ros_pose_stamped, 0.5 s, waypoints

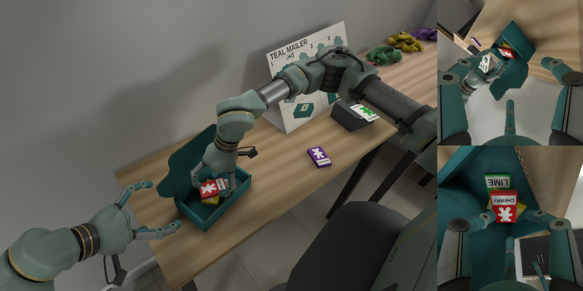R 507 1 88, 13 25 -96, -53 83 15, 58, tips 0 -36 147, 33 19 147, -32 19 146. L 508 179 156, 6 -81 -59, 23 58 -78, 116, tips 0 66 147, 57 -33 147, -57 -33 147. Base. Camera 200 252 675, 49 -46 -74, -71 -70 -4
right_pose: {position: {x: 0.5073, y: 0.0011, z: 0.0880}, orientation: {x: -0.269, y: 0.952, z: 0.106, w: 0.098}}
right_gripper: {position: 0.0584}
right_thumb: {thumb_x: 0.0000, thumb_y: -0.0360, thumb_z: 0.1467}
right_index: {index_x: 0.0331, index_y: 0.0192, index_z: 0.1467}
right_middle: {middle_x: -0.0322, middle_y: 0.0187, middle_z: 0.1465}
left_pose: {position: {x: 0.5076, y: 0.1793, z: 0.1564}, orientation: {x: 0.091, y: 0.886, z: -0.448, w: 0.080}}
left_gripper: {position: 0.1155}
left_thumb: {thumb_x: 0.0000, thumb_y: 0.0661, thumb_z: 0.1467}
left_index: {index_x: 0.0568, index_y: -0.0329, index_z: 0.1466}
left_middle: {middle_x: -0.0568, middle_y: -0.0327, middle_z: 0.1469}
base: {forward: 0.0000, left: 0.0000, turn_left: 0.000}

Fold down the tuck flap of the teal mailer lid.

right_pose: {position: {x: 0.4976, y: -0.0088, z: 0.0809}, orientation: {x: -0.223, y: 0.891, z: 0.318, w: 0.235}}
right_gripper: {position: 0.0404}
right_thumb: {thumb_x: 0.0000, thumb_y: -0.0262, thumb_z: 0.1467}
right_index: {index_x: 0.0257, index_y: 0.0153, index_z: 0.1466}
right_middle: {middle_x: -0.0247, middle_y: 0.0139, middle_z: 0.1464}
left_pose: {position: {x: 0.5604, y: 0.1430, z: 0.1984}, orientation: {x: 0.182, y: 0.782, z: -0.572, w: 0.170}}
left_gripper: {position: 0.0790}
left_thumb: {thumb_x: 0.0000, thumb_y: 0.0531, thumb_z: 0.1467}
left_index: {index_x: 0.0366, index_y: -0.0214, index_z: 0.1465}
left_middle: {middle_x: -0.0381, middle_y: -0.0217, middle_z: 0.1467}
base: {forward: 0.0000, left: -0.0001, turn_left: 0.000}
